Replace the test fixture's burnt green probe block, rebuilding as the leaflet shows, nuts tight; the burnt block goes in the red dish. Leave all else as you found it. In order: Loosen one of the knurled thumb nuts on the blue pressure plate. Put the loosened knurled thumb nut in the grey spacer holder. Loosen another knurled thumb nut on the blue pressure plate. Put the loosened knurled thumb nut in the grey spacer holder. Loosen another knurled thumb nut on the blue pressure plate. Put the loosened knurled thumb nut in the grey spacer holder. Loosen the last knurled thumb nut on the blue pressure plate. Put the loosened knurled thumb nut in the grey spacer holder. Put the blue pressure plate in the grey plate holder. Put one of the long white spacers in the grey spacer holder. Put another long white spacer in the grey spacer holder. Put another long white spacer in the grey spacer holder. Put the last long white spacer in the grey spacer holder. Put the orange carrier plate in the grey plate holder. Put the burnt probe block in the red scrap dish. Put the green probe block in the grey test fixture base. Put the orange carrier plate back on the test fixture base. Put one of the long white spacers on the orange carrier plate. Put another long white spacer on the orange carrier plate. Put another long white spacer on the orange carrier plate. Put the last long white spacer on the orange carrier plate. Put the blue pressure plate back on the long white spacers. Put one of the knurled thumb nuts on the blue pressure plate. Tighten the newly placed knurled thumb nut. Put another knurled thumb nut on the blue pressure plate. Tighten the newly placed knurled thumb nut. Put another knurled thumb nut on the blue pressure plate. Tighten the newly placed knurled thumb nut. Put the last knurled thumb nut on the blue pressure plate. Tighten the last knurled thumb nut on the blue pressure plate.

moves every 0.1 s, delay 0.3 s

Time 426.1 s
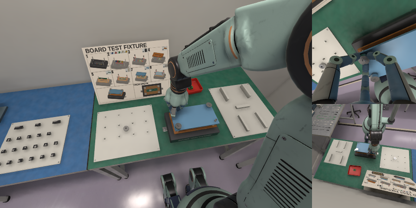C556 R519634329500600500570500429021t500481646i517507646m487513645e541513268 E490556

R500487500t500492500i507506500m490501500
R494483499500493500500t500495500i504505500m492500500
R484484496500482500500
R471489493499470500500m498499500
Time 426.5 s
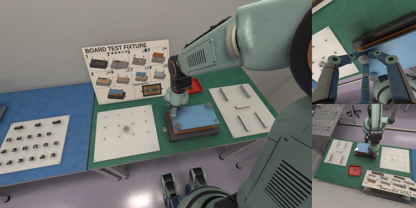C556 R519632329500600500572500430034t500475646i523510646m481516646e542512266 E490556

R457494491499460500500
R448499490500454500500
R445502489500452501500
R445505488499452501500
